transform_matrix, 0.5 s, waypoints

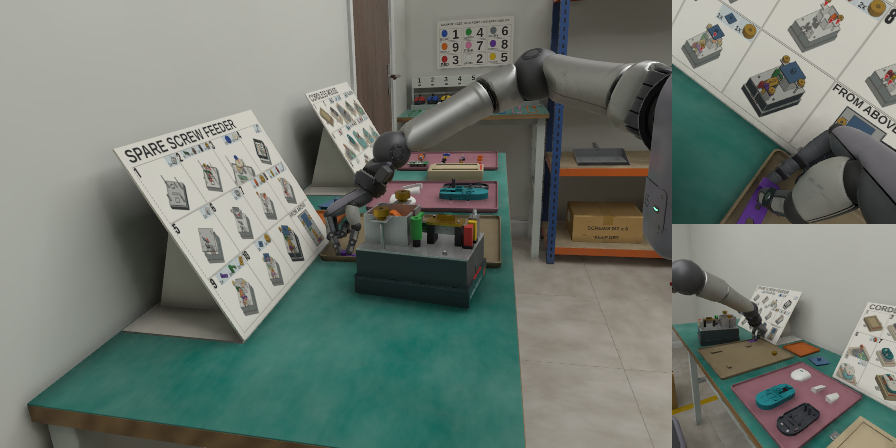R 569 -214 19, -7 34 -94, 100 3 -7, 1, tips 13 28 105, 14 46 106, 5 36 58, -8 35 51. Base. Camera 311 701 369, 27 -91 -30, -96 -26 -6
matrix: -0.008 0.997 -0.073 0.569 0.938 0.033 0.344 -0.214 0.346 -0.066 -0.936 0.019; gripper: 0.001; thumb: 0.013 0.028 0.105; index: 0.014 0.046 0.106; middle: 0.005 0.036 0.058; ring: -0.008 0.035 0.051
base: 0.000 0.000 0.000

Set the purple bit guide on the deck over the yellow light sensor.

matrix: -0.339 0.922 -0.185 0.543 0.873 0.382 0.304 -0.201 0.351 -0.058 -0.934 0.146; gripper: 0.000; thumb: 0.013 0.033 0.103; index: 0.015 0.040 0.104
